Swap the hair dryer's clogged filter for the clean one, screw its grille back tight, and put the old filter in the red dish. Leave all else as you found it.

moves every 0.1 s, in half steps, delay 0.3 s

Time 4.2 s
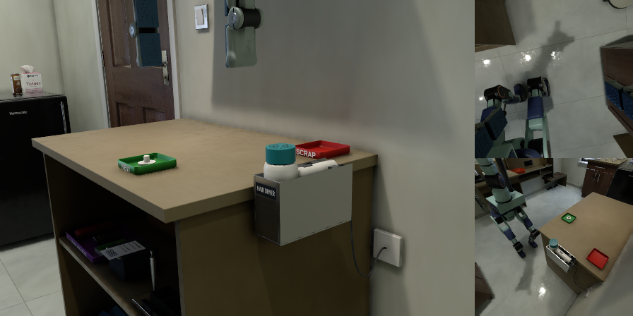C513 R491502362500600500565500424138e409401375

hold
B502502499
B508507498
B515515496
B523522495
B528528493
B532531492
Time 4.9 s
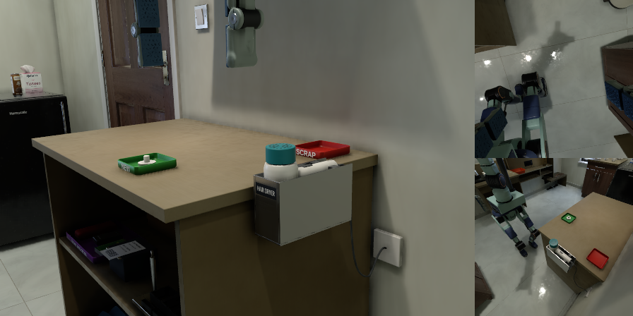C513 R491502366500600501564500423138e409401379

B533532492
B533532492
B531530492
B528527493
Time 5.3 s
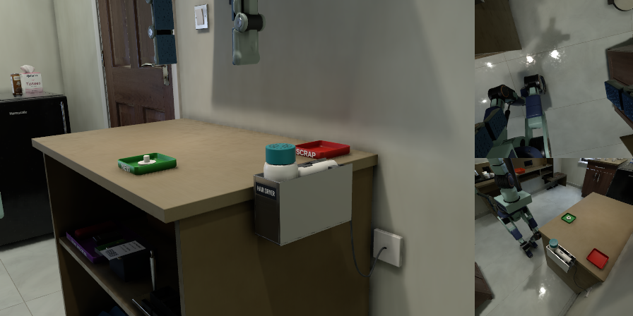C513 R493502380501600500563500422138e411401392

B523522495
B515515496
B507507498
hold
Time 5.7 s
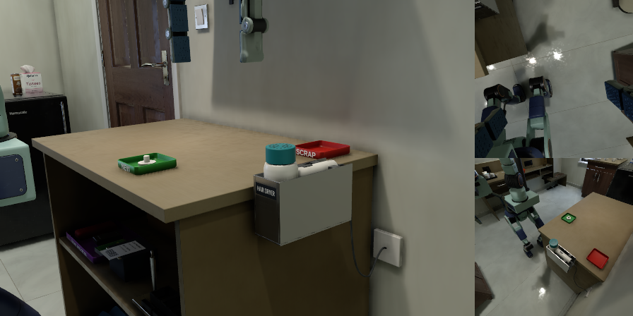C513 R495502397500600500561500421138e414401414

hold
hold
hold
hold
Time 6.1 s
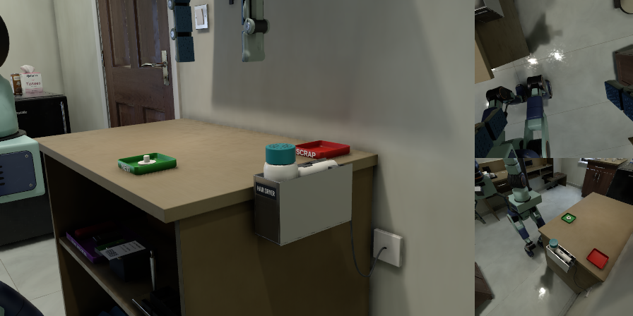C513 R496502399501600500561500420138e414401416

R504504512500508500460
R510510527500520500460
R518518551500544500460
R525524571500570500460
R528526583500592500470
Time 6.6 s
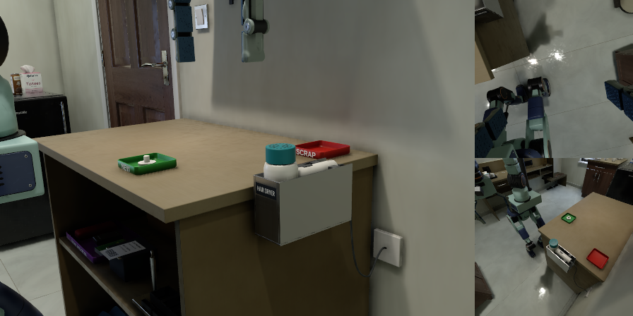C513 R496502400501600500559500419137e414401416

R531528584499604498500
R528526579499610498500
R525524576500612500500
R525524571502610499500
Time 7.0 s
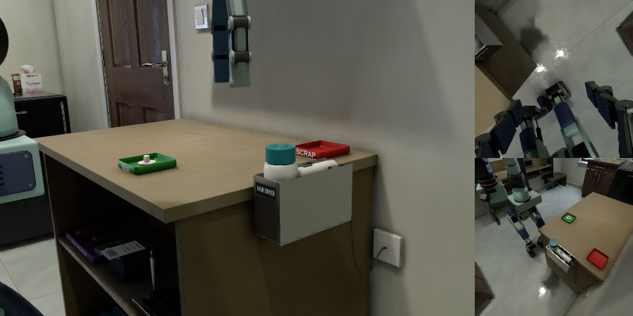C513 R501507416500600500505500400086e421403418

R525524568500610497500
R523524570500612497500
R526522570500610497500
R526524570502612499500
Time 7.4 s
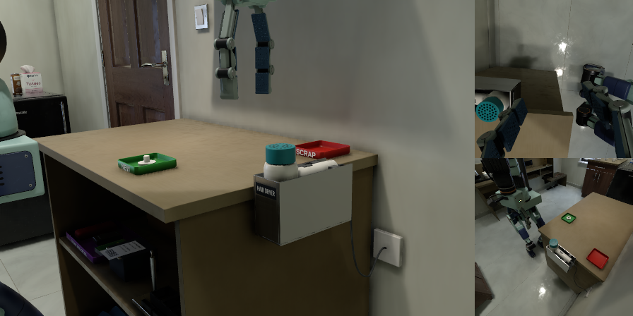C513 R507513432500600499430499429086e430405422

R526524573502612499500
R526526577500610497500
R528528583500608497500e537524545
R529528585500598497500e538528546
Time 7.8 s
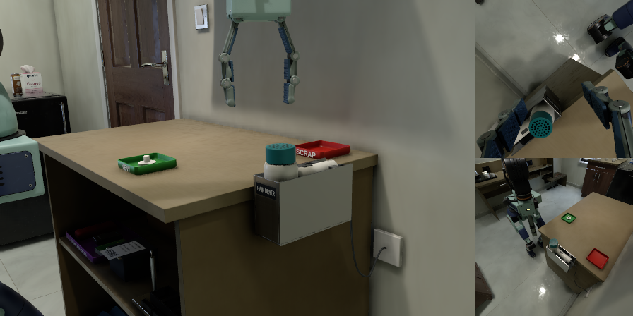C513 R512518448499600500400499503086e438408429

R526526577499582498500
R519520560500558500500
R511512536502532499500
R506504515
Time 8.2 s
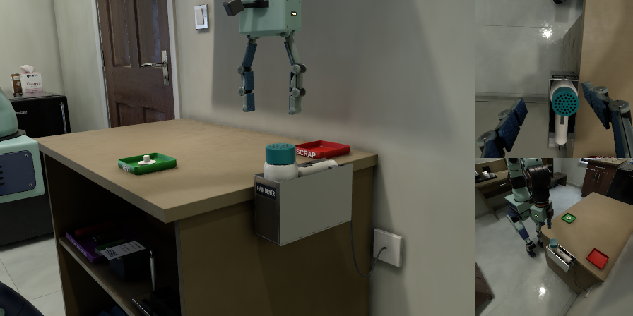C513 R517523463500600500424500566086e444413437

R504500505500504497500
hold
hold
R499500498
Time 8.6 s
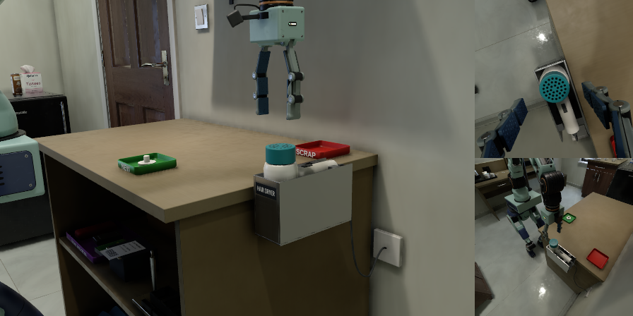C513 R520526472499600500447500585086e448417443

hold
R500506500500498500492
R502514499501496502500
R503532500501492502500
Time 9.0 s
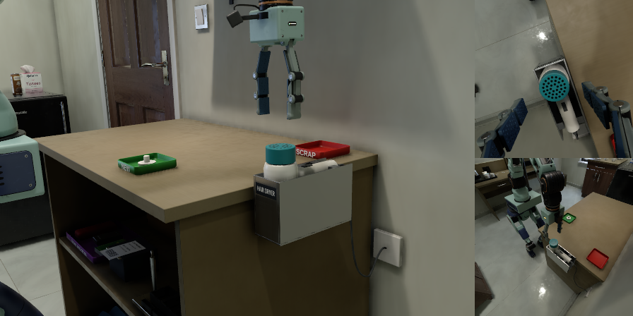C513 R520526472500600500447500585086e447416443

R504552502500486500500
R504566502500482500500
R503570500500482500500
R503558500500488500500
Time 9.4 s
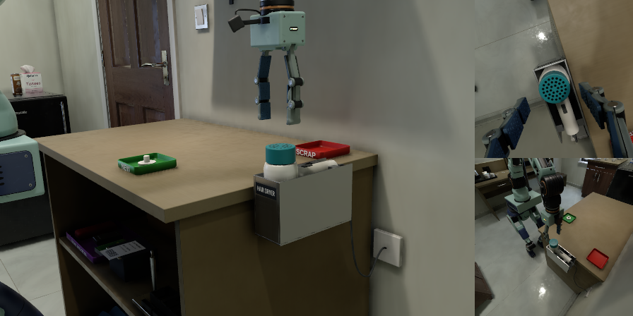C513 R521530472500600500445500583078e449418444

R501538502
R500518500
hold
hold
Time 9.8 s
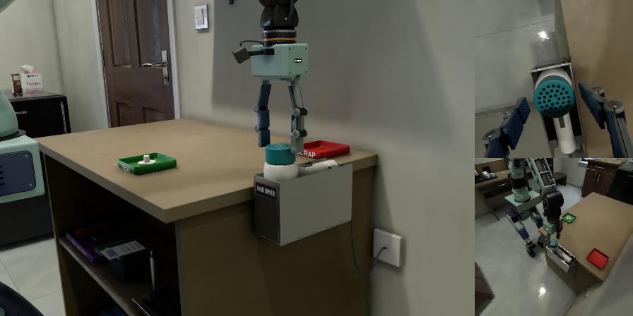C513 R521545473499600500435500576078e456424446

R500500500500500500460
R500500500500500500460
R500500500500500500460
R500500500500500500460
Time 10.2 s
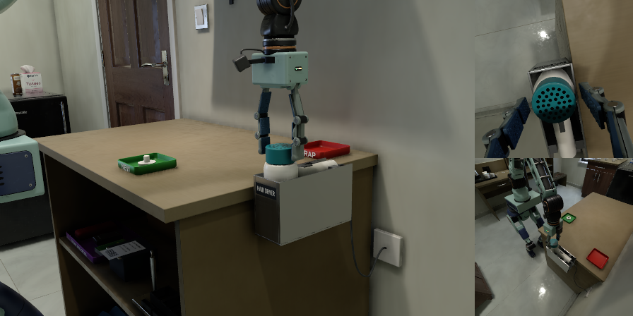C513 R521546473500600500435500576078e456424446

R500500500500500500490
R500500500500500500490
R500500500500500500490
hold
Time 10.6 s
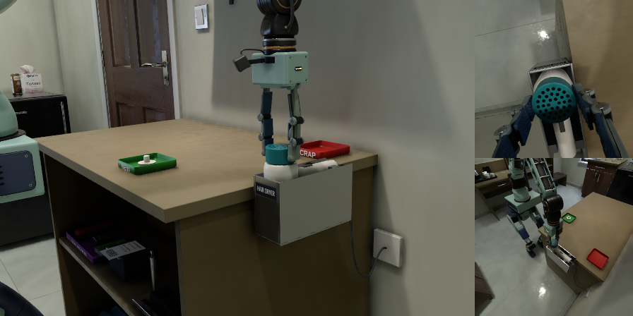C513 R521546473500600500435500576058e456424446

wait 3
R500500500500478500500
R500500500500450500500
R500500500500418500500e512498472
R498500501500394500500
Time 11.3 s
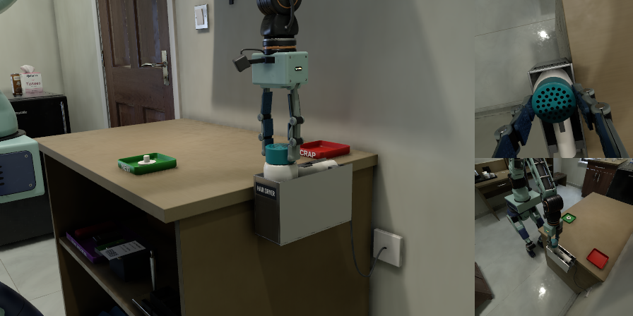C513 R521546473500600500434500575058e456424446

R500500500501382502500
R500500500501384502500
R500500500501384502500
R498500501501380502500e517508463
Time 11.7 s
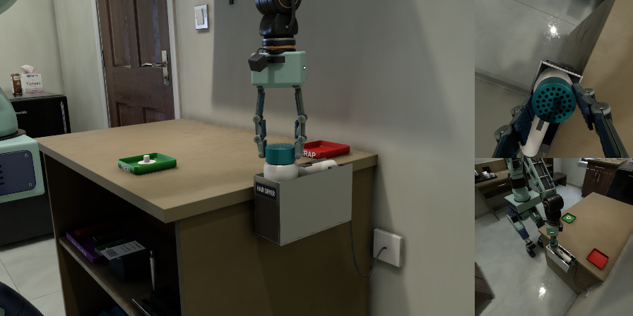C513 R521546473500600500400500507058e459424440

R498500501501382502500
R500500500500380503500
R500500500500382503500
R499502498500380503500e520514463
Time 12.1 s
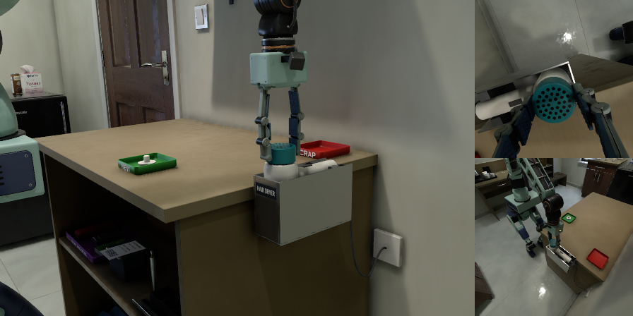C513 R521546473501600500423500436058e461424435

R499502498500382503500
R499502498500380503500
R500502500498382501500
R500502500498382501500e520520466
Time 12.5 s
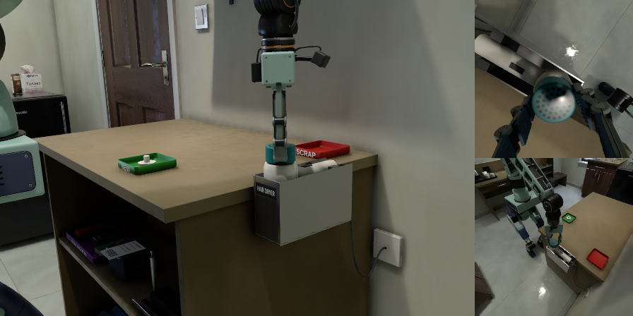C513 R521546473500600501512500401058e465427425

R500502500498380501500
R500502497498384501500
R500502500498382501500e520524466
R500502500498380501500
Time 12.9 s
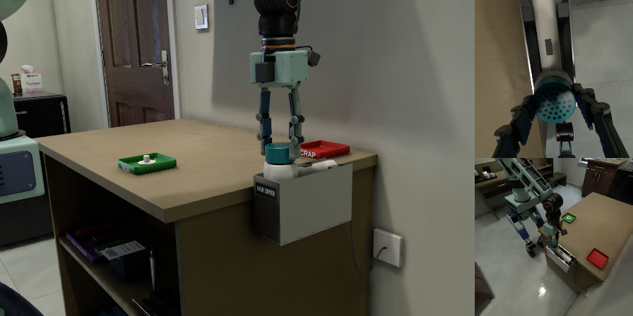C513 R521545473500600500579500438058e468429420

R500502500500382500500
R500502500500380500500
R500502500500380500500e518532470
R501502502501382502500
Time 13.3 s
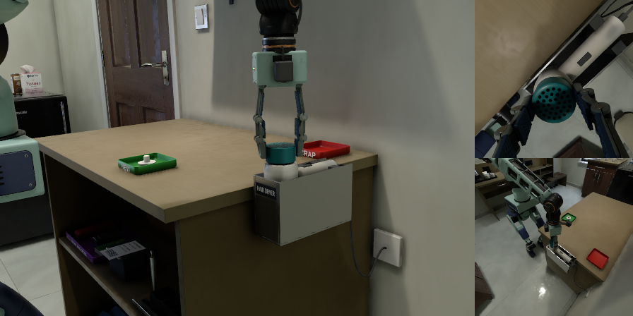C513 R521545473500600500595500532058e472435411

R501502502501380502500
R500502503498384501500e517532475
R500502503498380501500
R500502500500380503500
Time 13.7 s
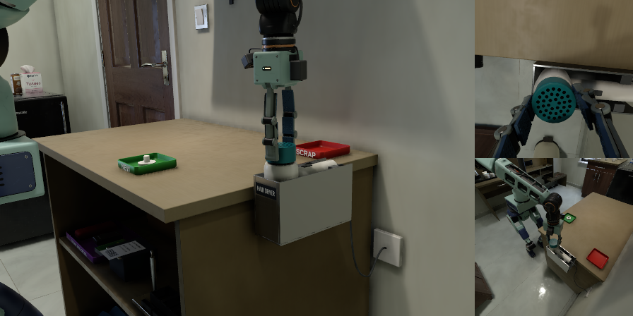C513 R521545473500600500545500589058e475440406

R500502500501380502500e514536475
R500502500501390502500
R500502503500432500500
R500502503500476500514
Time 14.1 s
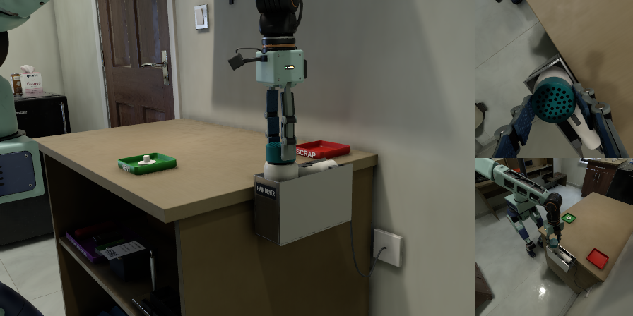C513 R521545473500600500448500586058e479449400

hold
hold
hold
hold
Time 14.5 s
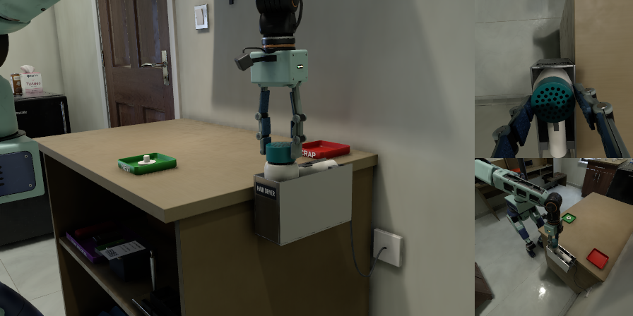C513 R521545473500600500425500566071e480451399

hold
R499500498500548500500
R499500498500594500500e492478513
R500500500500612500500
R500500500500614500500
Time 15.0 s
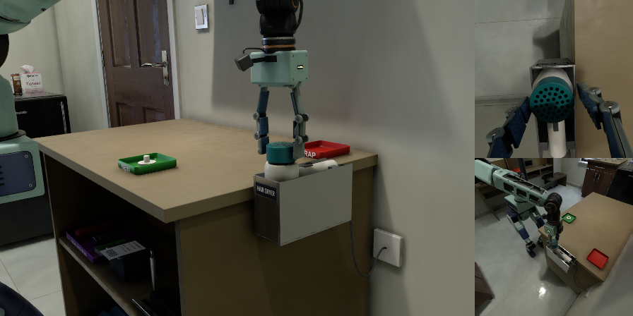C513 R521545473500600500428500569072e480451399

R501498502499614498500e486470522
R500498500499616498500
R500500500502616499500
R500500500500616497500
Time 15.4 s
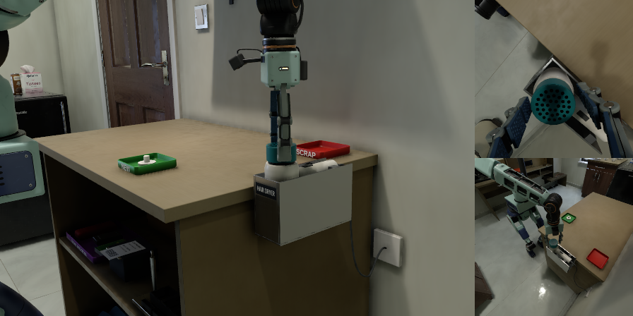C513 R521545473499600500503500600072e478445403

R500500500499612498500e486474525
R500500500500612500500
R500500500500614500500
R500500500500614500500
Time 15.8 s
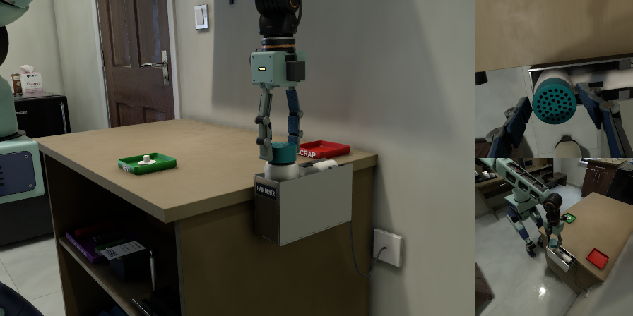C513 R521545473500600500584500554072e473437410

R500500500500614500500e484478529
R500498500499614498500
R500498500499612498500
R500500500499614498500e484484526
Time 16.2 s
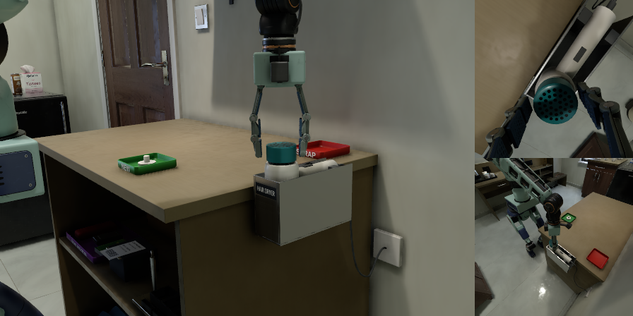C513 R521545473499600500596501472072e470432416

R499500498500614500500
R499500498500614500500
R500500500500614497500
R501500502499612498500
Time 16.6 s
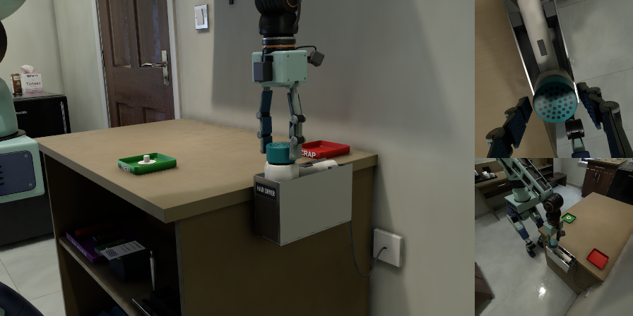C513 R521545473500600500542500409072e467428423

R500500500500616500500
R500498500500616500500e487492527
R499500498499614498500
R500500500499612498500
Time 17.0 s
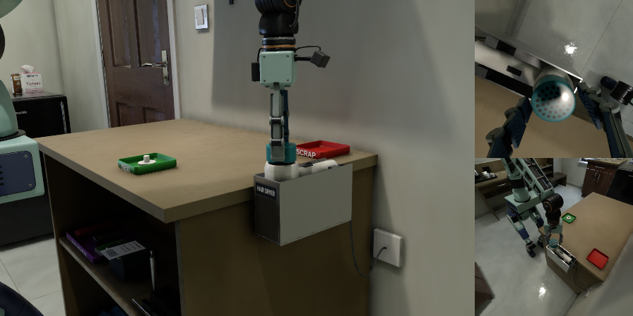C513 R521545473500600500469500405072e464426428

R500500503499612498500
R500500500499614498500e487496527
R500500500500612500500
R499500498500614500500
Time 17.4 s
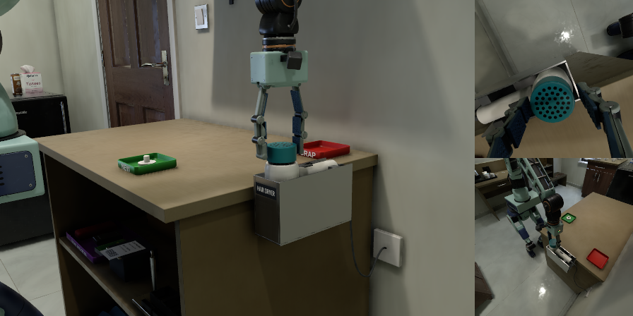C513 R521545473500600500404500472072e460424437

R500500500499616498500
R500500500499606498500
R500500500499566498500
R500500500500524500460
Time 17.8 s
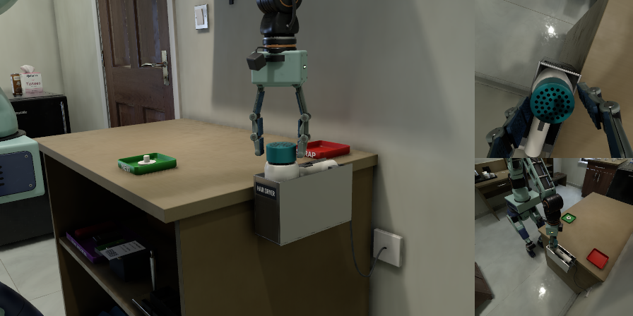C513 R521545473500600500416500554072e457423443

R500500500500502500460
R500500497500498500460
R500500500500500500460
R498500501500500500490
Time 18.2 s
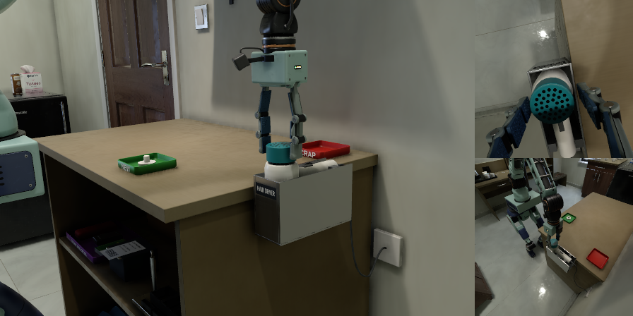C513 R521545473500600500435500576065e456423446

R500500500500500500490
R500500500500500500490
hold
hold
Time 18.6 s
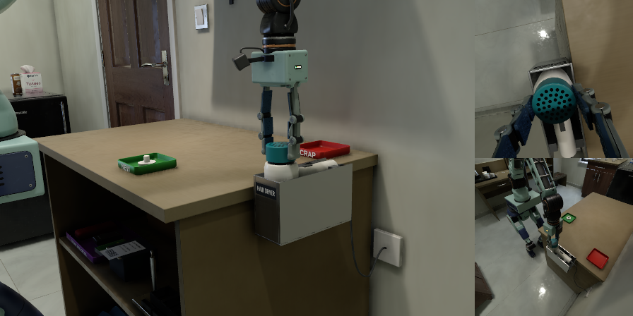C513 R521545473500600500435500576058e455423446

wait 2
R500500500500452500500
R500500500500404500500e514500468
R500500500501386502500
R500500500501384502500
R498500501501386502500
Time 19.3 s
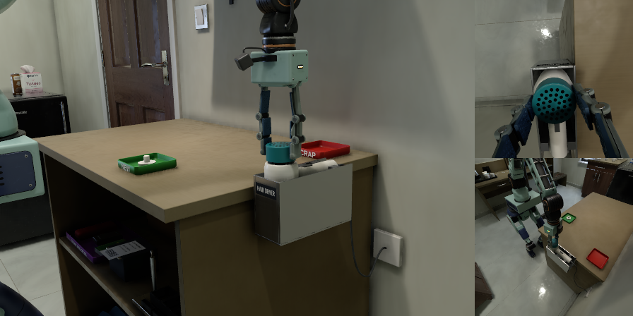C513 R521545473500600500413500550058e457423443

R498500501501386502500
R498500501501386502500e517506465
R498500501501386502500
R500500500501386502500
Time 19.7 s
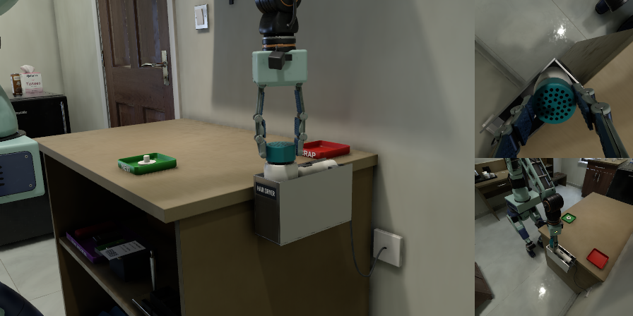C513 R521545473500600500406500467058e459424437

R500500500501388502500
R500500500501386502500e519512464
R498500501501386502500
R500502500501384502500
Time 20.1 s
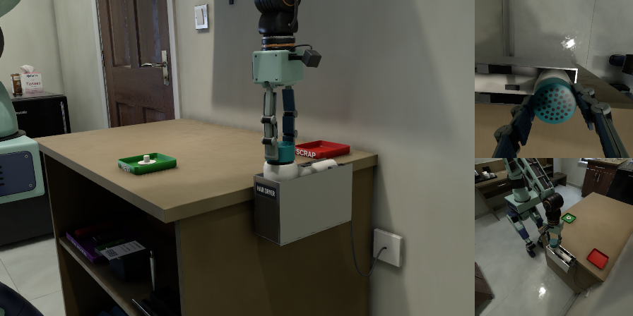C513 R521545473500600500463500407058e463425430

R498502501500386503500e519516464
R498502501500386503500
R499502498501388502500
R499502498501384502500
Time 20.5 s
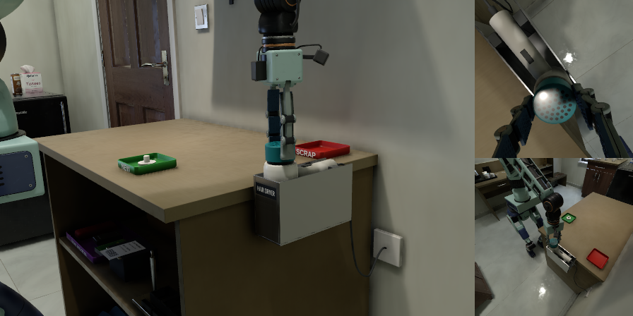C513 R521545473500600500547499412058e466428423

R500502500500386503500e520526463
R500502500500386503500
R500502500500386503500
R497502500500386503500
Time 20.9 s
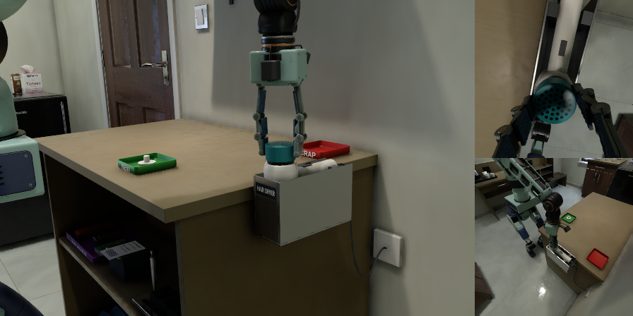C513 R521545473501600500594499466058e469430418

R498502501500384503500e519530469
R500502500500386503500
R502502499500384503500
R500502500500384503500e518536474
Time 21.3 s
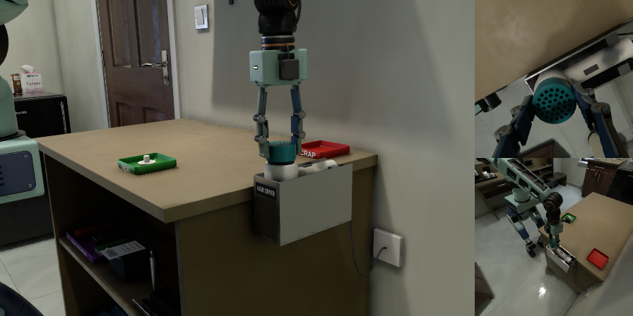C513 R521545473501600500587499549058e472435411

R501502502498388501500
R501502502498388501500
R501502502498384501500e518536480
R501502502500384500500
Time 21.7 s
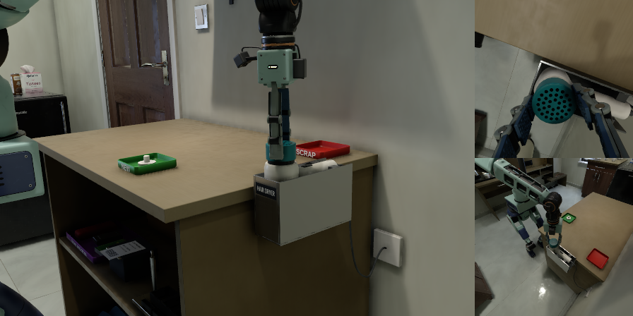C513 R521544473500600500510500599058e476443403

R501500502501392502500
R501496502501432502500
R500492500500476500500
R500492500
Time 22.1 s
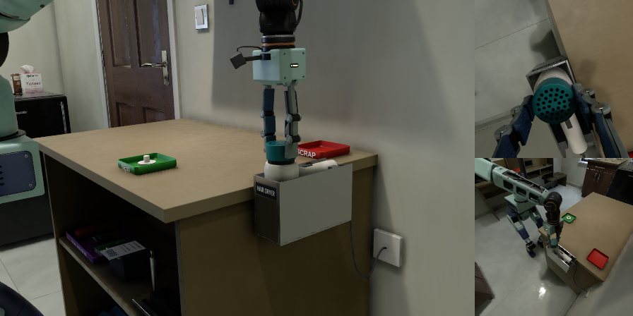C513 R521544473500600500440500580058e479449400

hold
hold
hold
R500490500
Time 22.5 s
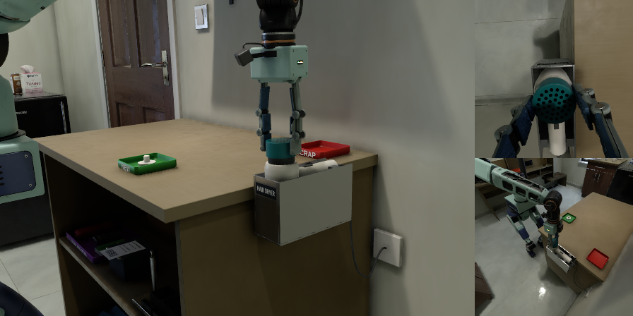C513 R521543473500600500425500566058e479450399

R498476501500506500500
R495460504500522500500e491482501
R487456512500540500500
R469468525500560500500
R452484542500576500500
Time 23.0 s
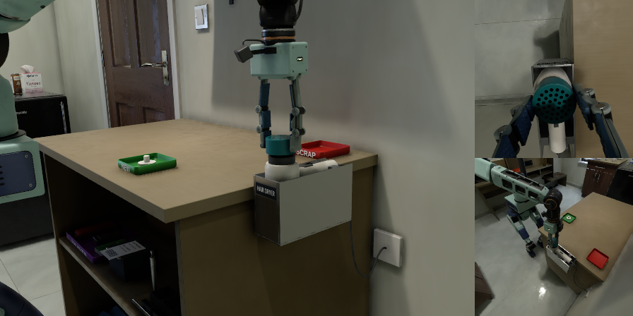C513 R521541473500600500426500567059e479449399

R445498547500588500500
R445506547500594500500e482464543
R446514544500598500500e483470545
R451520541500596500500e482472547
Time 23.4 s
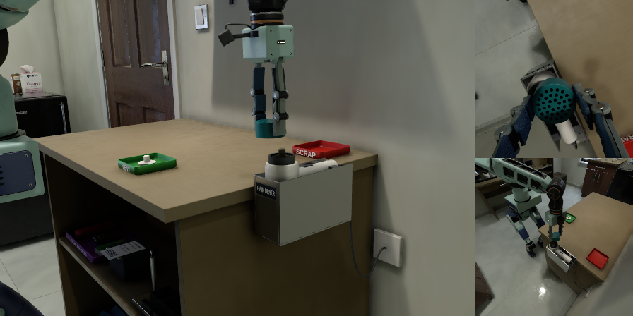C513 R515534478500600500461500592058e475441403

R454528538500596500500e484474549
R457540536502594499500e489482550
R468562528502594499500e496496550
R480576517502590499500e504508549
